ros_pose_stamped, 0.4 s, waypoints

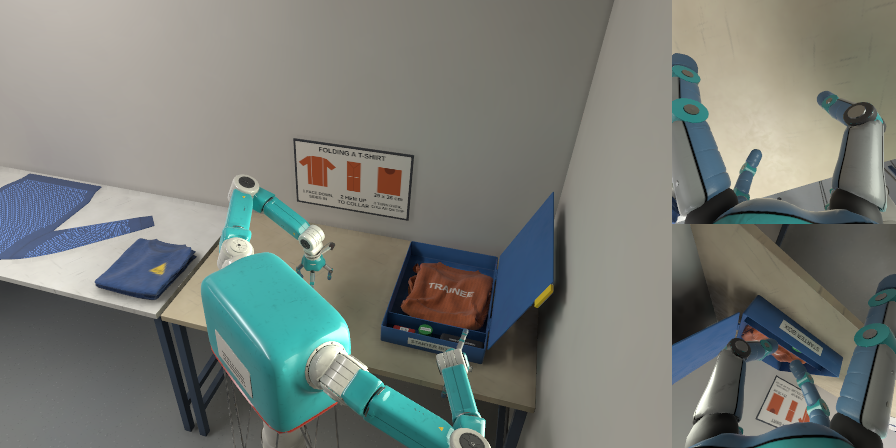R 452 -283 165, 57 36 -73, -46 88 8, 23, tips 0 -18 123, 100 0 105, 0 19 123, -100 0 105. L 362 323 140, 13 15 -98, 75 -66 0, 88, tips 0 53 123, 96 0 108, 0 -48 123, -96 0 108. Base. Camera -487 -946 1456, 49 65 -58, 80 -60 -1
right_pose: {position: {x: 0.4523, y: -0.2828, z: 0.1654}, orientation: {x: -0.209, y: 0.907, z: 0.121, w: 0.344}}
right_gripper: {position: 0.0233}
right_thumb: {thumb_x: 0.0000, thumb_y: -0.0181, thumb_z: 0.1227}
right_index: {index_x: 0.0998, index_y: 0.0000, index_z: 0.1050}
right_middle: {middle_x: 0.0000, middle_y: 0.0186, middle_z: 0.1233}
right_ring: {ring_x: -0.0998, ring_y: 0.0000, ring_z: 0.1050}
left_pose: {position: {x: 0.3618, y: 0.3234, z: 0.1405}, orientation: {x: -0.907, y: -0.409, z: -0.089, w: 0.042}}
left_gripper: {position: 0.0878}
left_thumb: {thumb_x: 0.0000, thumb_y: 0.0534, thumb_z: 0.1229}
left_index: {index_x: 0.0964, index_y: 0.0000, index_z: 0.1077}
left_middle: {middle_x: 0.0000, middle_y: -0.0478, middle_z: 0.1231}
left_ring: {ring_x: -0.0960, ring_y: 0.0000, ring_z: 0.1085}
base: {forward: 0.0000, left: 0.0000, turn_left: 0.000}

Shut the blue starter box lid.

right_pose: {position: {x: 0.5471, y: -0.3146, z: 0.2131}, orientation: {x: -0.125, y: 0.821, z: 0.202, w: 0.519}}
right_gripper: {position: 0.0227}
right_thumb: {thumb_x: 0.0000, thumb_y: -0.0182, thumb_z: 0.1227}
right_index: {index_x: 0.1003, index_y: 0.0000, index_z: 0.1045}
right_middle: {middle_x: 0.0000, middle_y: 0.0179, middle_z: 0.1227}
right_ring: {ring_x: -0.1003, ring_y: 0.0000, ring_z: 0.1045}
left_pose: {position: {x: 0.3617, y: 0.3234, z: 0.1405}, orientation: {x: -0.907, y: -0.409, z: -0.089, w: 0.042}}
left_gripper: {position: 0.0877}
left_thumb: {thumb_x: 0.0000, thumb_y: 0.0535, thumb_z: 0.1229}
left_index: {index_x: 0.0975, index_y: 0.0000, index_z: 0.1066}
left_middle: {middle_x: 0.0000, middle_y: -0.0477, middle_z: 0.1234}
left_ring: {ring_x: -0.0961, ring_y: 0.0000, ring_z: 0.1084}
base: {forward: 0.0001, left: 0.0000, turn_left: 0.000}
